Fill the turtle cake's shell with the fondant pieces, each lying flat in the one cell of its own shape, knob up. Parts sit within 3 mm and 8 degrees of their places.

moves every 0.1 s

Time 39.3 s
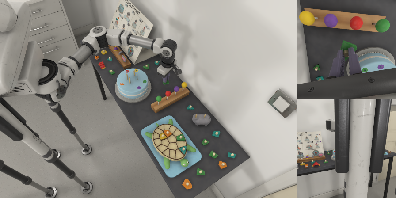C555 R521724437501600500433501426011e435674468

R514488431499540501500e536497478
R514499430500541500500e537503475
R515506430500541499500
R516513431500541499500
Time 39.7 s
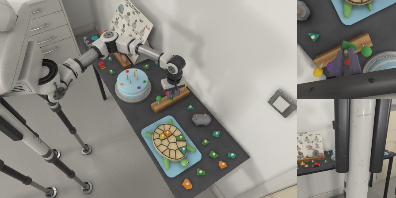C555 R527724409500600501403500475011e449673458

R516516432499540500500
R515521433499538500500
R515524434500536500500
R515527437500534499500
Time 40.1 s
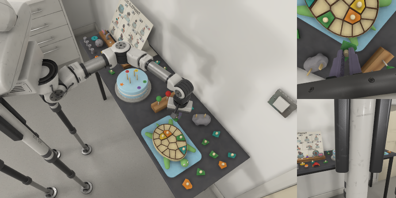C555 R533732382499600500404499527011e464676442

R514528440500531499500
R513528447499526499500
R511527455499521500500
R508522468500515500500
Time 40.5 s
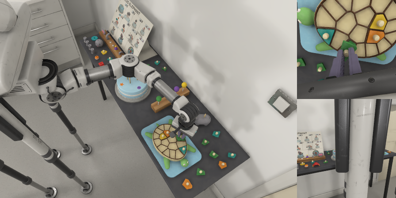C555 R539743361499600500419499559011e474681426

R505516479500509499500
R502508490500504499500
R501503497
hold
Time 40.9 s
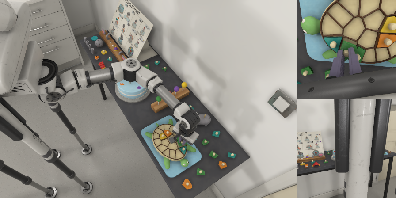C555 R540747357500600500422500563011e476683421

hold
hold
R499504500
R498509500
R499511500
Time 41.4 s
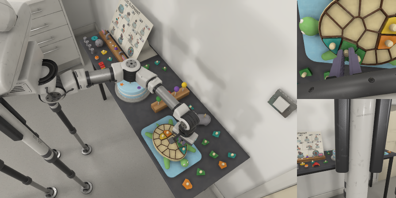C555 R539749357500600500422500563011e476684421

R500509500500499500510
R500505500500499500509
hold
hold
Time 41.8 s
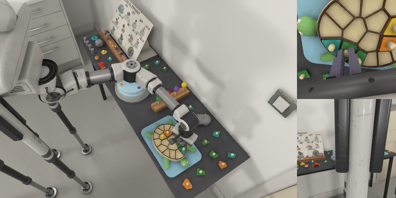C555 R539751357500600500422500562018e476685421

hold
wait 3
R500492500
R500484502
R499477513500501500500
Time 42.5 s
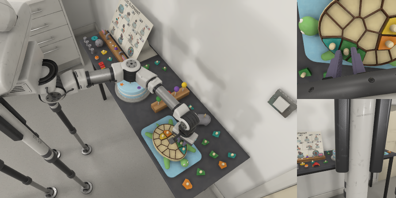C555 R539748358500600500422500562020e476684421

R497476526500502499509e493491520
R496474540501503499500e486490531
R494475549501503499500
R494475558502503499500
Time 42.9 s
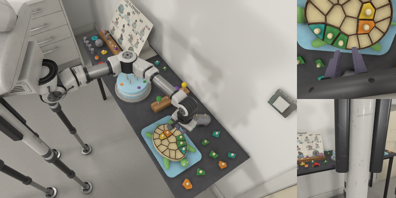C555 R537738372501600501424500565029e471679432

R493475563502504498500
R492477567502505498500
R492480569502505499500
R493483570502505499500
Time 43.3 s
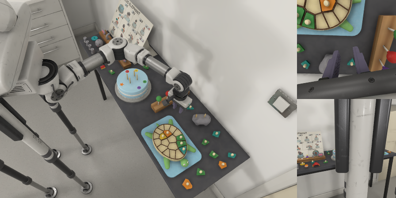C555 R534728398504600504428500570029e459674449

R493486570502505498500
R492491571502505498500e467497529
R492496571502505498500e468502526
R492502571502505498500
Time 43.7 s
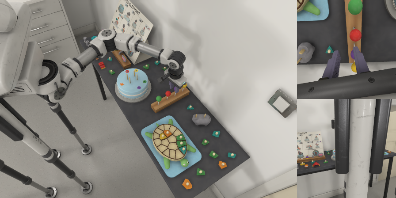C555 R531724427507600505433500575029e445672461

R493507571502505498500
R493516570502505498500
R494522568502505498500
R493528566502504498500
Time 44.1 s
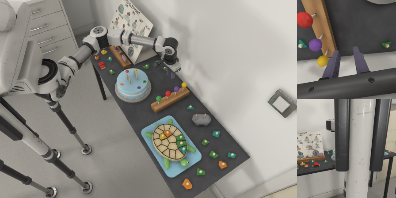C555 R528730455510599507439501579029e434675468

R493531564502504498500
R494533561502504498500
R495533557502504498500
R495531550502503498500
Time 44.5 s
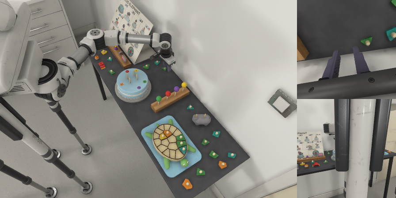C555 R525743480513599508444500583029e428681471

R495528543502502498500
R497521531
R499514520501501499500
R500506509
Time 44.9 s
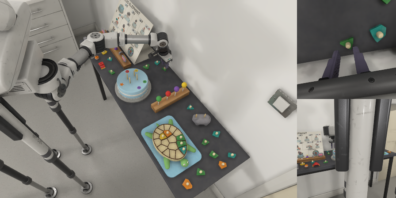C555 R523752494514599509446500584029e427686471

R500502503
hold
hold
R500508499e499509499
R499516499500500500492e499512499
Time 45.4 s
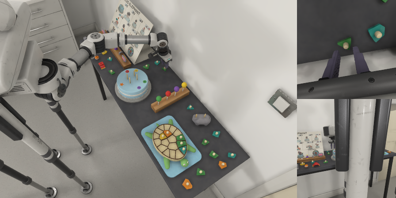C555 R523753494515598510446500584029e427687471

R499518499
R499511500
R500505500
R500502500
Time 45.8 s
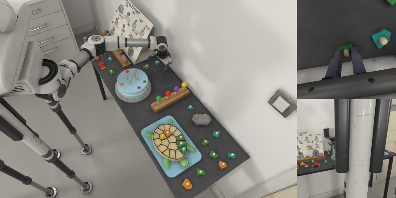C555 R523758494515598510446500584021e427690470

hold
R500500500500500500479
hold
hold
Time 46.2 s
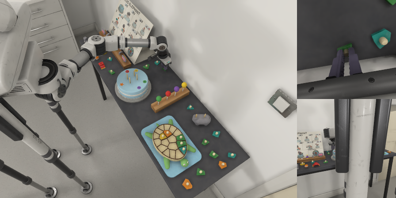C555 R523758494515598510446500584011e427690470

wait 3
R500495500
R500488497
R499478485500499500500
R497471469500498500500
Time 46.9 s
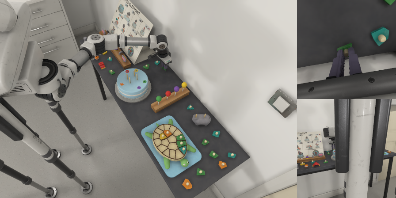C555 R523754492515598510446500584011e426688471

R496465454500497500500
R496461446499497500500
R496461440499496501500
R495462438499495501500e505481499
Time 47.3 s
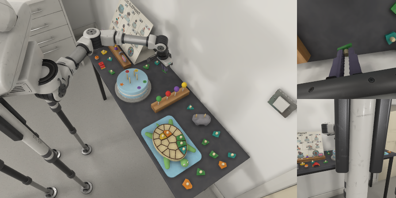C555 R522739472515598511442500581011e423680473

R495465435500495501500e508485497
R495467434499495500500
R496471432499494500500
R496476431499494501500
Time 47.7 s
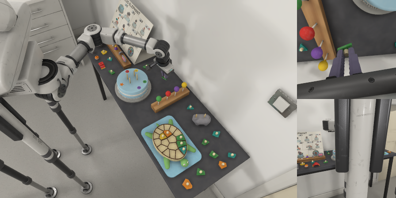C555 R520726446514598512436500577011e428673471

R495483429500494501500
R495490428500494501500
R495501428499495500500
R495512430499495500500e536506477
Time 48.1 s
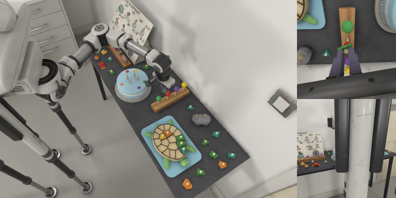C555 R518721417513598513430500571011e440669464

R494526434499495500500e535515476
R494536438500496500500
R494544445500497500500
R494544452500497500500
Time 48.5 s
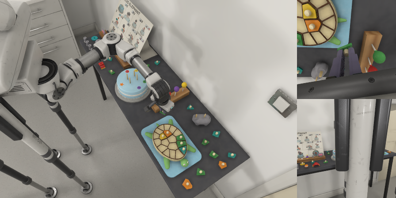C555 R516734392512598514426500567011e453675454

R495537465
R497526476499499500500
R499514488
hold
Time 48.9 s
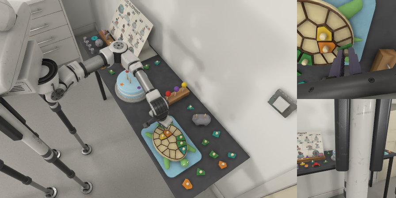C555 R515746381512598513424500565011e459681448

R500500500500500500500
hold
hold
R500505501
R500510501
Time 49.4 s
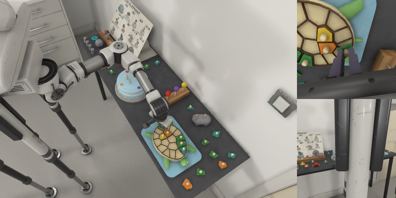C555 R515747381512598513424500565011e459681448

R500511501
R500508500500499500510
R500504500500499500509
R500502500500500500500
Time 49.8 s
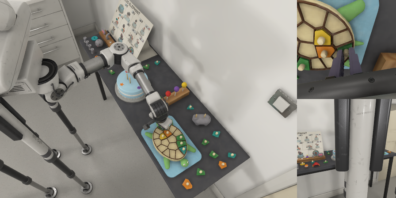C555 R515750381511598514424500565019e459683448

hold
hold
R500500500
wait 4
R500492500
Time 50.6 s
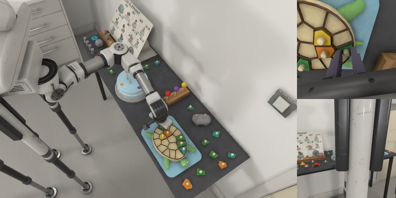C555 R515750381512598514424500565020e459683448

R499483502
R495472514499498500500e489489513
R489465529499495501509
R485460545499493502500
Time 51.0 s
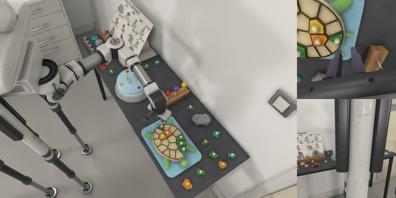C555 R512738388510599513421500561020e455679453

R484460553498491502500
R485466561498490502500e455488534
R487474566498489502500
R489485569498489502500
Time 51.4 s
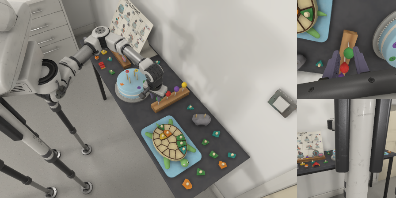C555 R506726413506599511413500550029e438673466

R491494571497488501500
R493503572497488501500
R494509573497487502500
R494514572498487502500e468512511
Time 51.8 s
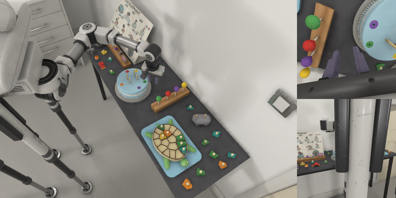C555 R503727442503600507406500534029e421674474

R494517571498488501500
R494521570498489500500
R493524569498489500500
R490528567498489501500
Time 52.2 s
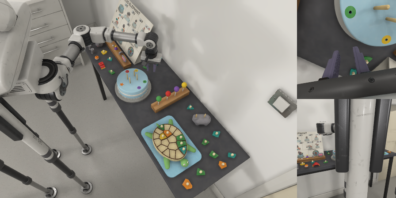C555 R500736471501600504402500519029e410679477

R488531564498489501500
R487534559498491500500
R487533552498493500500
R488527540499495500500
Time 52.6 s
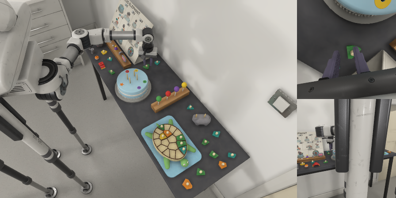C555 R494749494499600500400499507029e406685477

R491519527499496500500
R496510513
hold
hold
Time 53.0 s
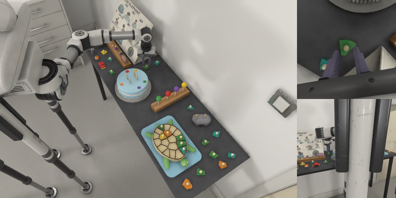C555 R492752498500600499400500504029e405687477

hold
hold
R500509500
R501517500500500500492
R501518499
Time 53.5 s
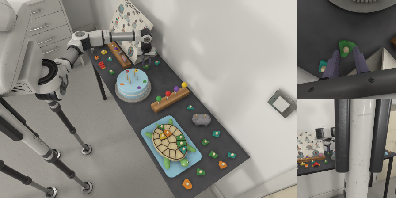C555 R492756498500600500400500504029e406689477

R501511499e500510498
R500505500e499506499
hold
hold
